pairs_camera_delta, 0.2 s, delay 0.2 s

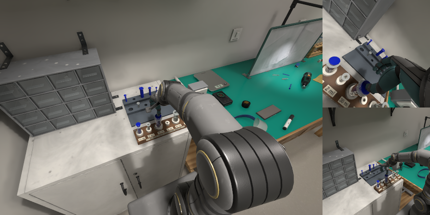R -23 12 669, 0 69 72, -39 -66 64, 38, tips 13 14 104, 20 65 105, 5 64 105. Base. Head -24 46. Camera 603, 0 -70 -72

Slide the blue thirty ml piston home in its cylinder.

position x=-1 y=-9 z=-8 rotation rx=+0.1 ry=+0.0 rz=+0.0 grip=+1 thumb thumb_x=+1 thumb_y=+0 thumb_z=+0 index index_x=+0 index_y=+0 index_z=+0 middle middle_x=+0 middle_y=+0 middle_z=+0
